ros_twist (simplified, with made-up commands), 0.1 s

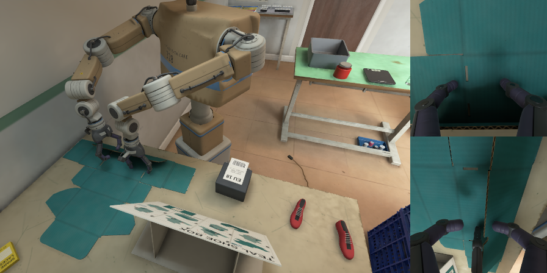R 466 -72 66, 2 25 -97, -88 -46 -14, 44, tips 0 -32 130, 0 29 130. L 412 41 19, 12 8 -99, 50 -87 -1, 74, tips 0 46 146, 0 -44 147. Base. Camera 527 646 735, -46 -54 -70, -74 67 -3

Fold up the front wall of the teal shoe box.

right_twist: {linear: {x: -0.029, y: -0.015, z: 0.005}, angular: {x: 0.00, y: 0.00, z: 0.00}}
right_gripper: {position: 0.040}
right_thumb: {thumb_x: 0.000, thumb_y: 0.015, thumb_z: 0.000}
right_index: {index_x: 0.000, index_y: 0.013, index_z: 0.007}
left_twist: {linear: {x: 0.000, y: 0.000, z: 0.000}, angular: {x: 0.00, y: 0.00, z: 0.00}}
left_gripper: {position: 0.075}
left_thumb: {thumb_x: 0.000, thumb_y: 0.000, thumb_z: 0.000}
left_index: {index_x: 0.000, index_y: -0.007, index_z: -0.010}
cmd_vel: {linear: {x: 0.000, y: 0.000}, angular: {z: 0.00}}
